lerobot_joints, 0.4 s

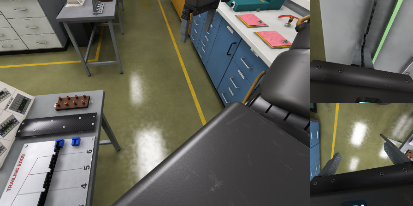R joints -14 135 16 110 -69 39 130, 415 -478 1263, 0 0 -100, 0 100 0, 110. L joints 83 66 -118 73 -56 7 -113, 441 618 869, 0 0 -100, -54 -84 0, 3. Torso joints 831. Base. Camera 108 -47 1520, 48 -39 -79, -63 -78 0
{"right_j1.pos": -14.4, "right_j2.pos": 135.4, "right_j3.pos": 16.0, "right_j4.pos": 109.5, "right_j5.pos": -68.8, "right_j6.pos": 39.3, "right_j7.pos": 129.7, "right_grip.pos": 100, "left_j1.pos": 82.7, "left_j2.pos": 66.4, "left_j3.pos": -117.9, "left_j4.pos": 73.1, "left_j5.pos": -55.9, "left_j6.pos": 6.9, "left_j7.pos": -113.0, "left_grip.pos": 3, "t1.pos": 831.4, "forward.pos": 0.0, "left.pos": 0.0, "turn_left.pos": 0.0}

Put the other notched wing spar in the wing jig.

{"right_j1.pos": -14.4, "right_j2.pos": 135.5, "right_j3.pos": 16.0, "right_j4.pos": 109.5, "right_j5.pos": -68.8, "right_j6.pos": 39.3, "right_j7.pos": 129.6, "right_grip.pos": 100, "left_j1.pos": 93.4, "left_j2.pos": 72.9, "left_j3.pos": -114.4, "left_j4.pos": 87.0, "left_j5.pos": -68.9, "left_j6.pos": 2.3, "left_j7.pos": -108.2, "left_grip.pos": 0, "t1.pos": 831.4, "forward.pos": 0.0, "left.pos": 0.0, "turn_left.pos": 0.0}
